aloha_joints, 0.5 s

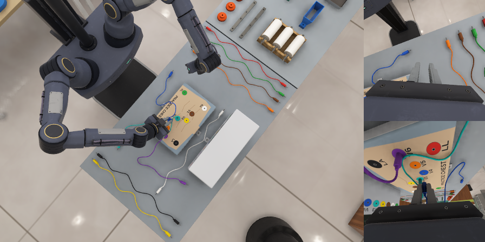R joints 27 55 42 91 -21 37 -66, 545 -58 954, 12 65 -75, -98 19 1, 11. L joints 2 46 4 80 -23 83 -11, 465 226 977, -42 4 -91, 40 91 -15, 22. Torso joints 576. Base. Camera 717 -156 2131, -10 12 -99, 78 62 -1
[0.043, 0.798, 0.076, 1.389, -0.398, 1.445, -0.193, 0.20, 0.476, 0.965, 0.726, 1.589, -0.367, 0.641, -1.159, 0.10, 0.576, 0.000, 0.000, 0.000]

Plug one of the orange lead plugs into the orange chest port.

[0.155, 0.995, -0.057, 1.202, -0.380, 1.715, -0.038, 0.20, 0.479, 0.980, 0.720, 1.590, -0.373, 0.629, -1.165, 0.00, 0.576, 0.000, 0.000, 0.000]
